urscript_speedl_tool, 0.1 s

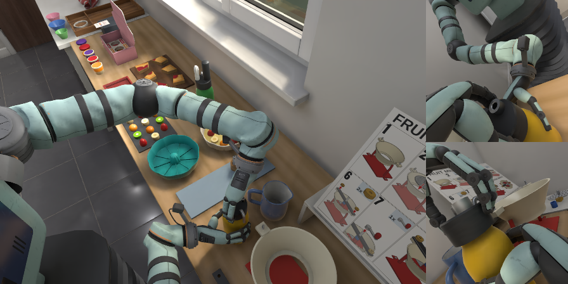R 11 698 325, 65 25 72, 74 0 -67, 61, tips 13 4 104, 18 77 105, 4 78 105. L 9 621 322, 0 100 -1, 45 1 89, 54, tips 13 -5 105, 18 -72 105, 4 -72 105. Base. Camera 1594, -6 76 65, 100 7 0

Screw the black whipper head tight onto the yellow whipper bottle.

speedl(in_tool([-0.001, 0.004, 0.000, 0.00, 0.00, 0.00]), a=5) # right
rq_move(109) # right
set_thumb([0.000, 0.000, 0.000]) # right
set_index([0.000, 0.000, 0.000]) # right
set_middle([0.000, 0.000, 0.000]) # right
speedl(in_tool([-0.003, -0.003, 0.000, 0.04, -0.01, 0.91]), a=5) # left
rq_move(130) # left
set_thumb([0.000, 0.000, 0.000]) # left
set_index([0.000, 0.000, 0.000]) # left
set_middle([0.000, 0.000, 0.000]) # left
set_base([0.000, 0.000, 0.00])
